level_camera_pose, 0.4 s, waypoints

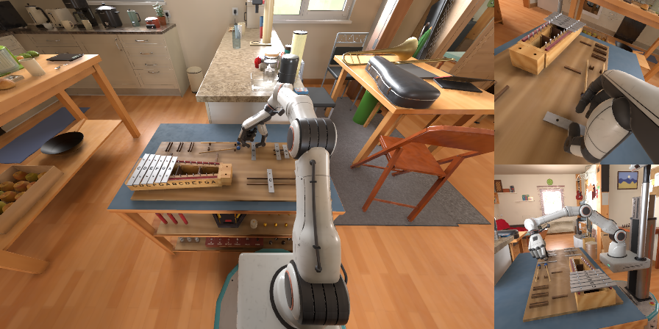R 29 580 640, 1 96 -29, -100 3 5, 11, tips 24 43 155, 25 90 157, 9 62 105, -14 57 94, -30 56 85. Base. Head 0 48. Camera 1349, 0 74 67, 100 0 0
R507645410501596471400503505011t500500500i500500500m500500500r500500500l500500500 B500500500 E500500

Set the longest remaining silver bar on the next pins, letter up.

R508652410502595470400503505011l501500499 E501500
